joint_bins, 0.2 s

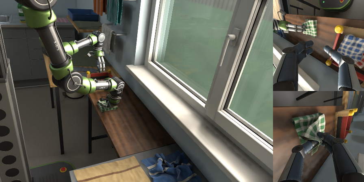R joints -26 11 63 10 -70 -65, 472 92 54, 3 77 -64, 2 64 77, 0, tips 0 -4 146, 12 4 148, -12 6 148. L joints 23 7 95 -5 -101 -112, 479 316 187, 2 -58 -82, -2 82 -58, 28, tips 0 23 146, 12 -22 146, -12 -22 147. Torso joints 779. Base. Camera 63 -1060 822, 41 78 -48, 91 -41 10

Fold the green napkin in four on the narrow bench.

130 129 123 132 133 123 0 128 128 128 128 128 128 128 128 128 128 128 128 128 128 128 57 128 128 128 128 128 128 128 128 128 128 128 128 128
